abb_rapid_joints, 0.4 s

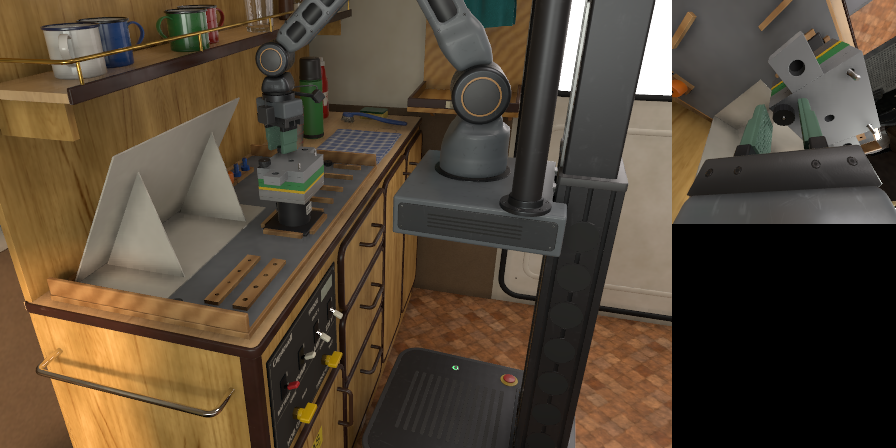R joints -12 22 112 1 46 124, 467 90 978, -1 1 -100, -92 38 1, 35. Torso joints 537. Base. Camera -80 1121 1341, 34 -83 -44, -93 -37 -2
MoveAbsJ [-12.1,22.5,112.1,0.8,45.8,124.2], vmax, fine, tool0;
g_MoveTo 34.5;
Set_torso [537.4];
Set_base [0.0,0.0,0.0];

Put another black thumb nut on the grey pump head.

MoveAbsJ [-8.0,20.5,111.8,-0.7,48.4,108.9], vmax, fine, tool0;
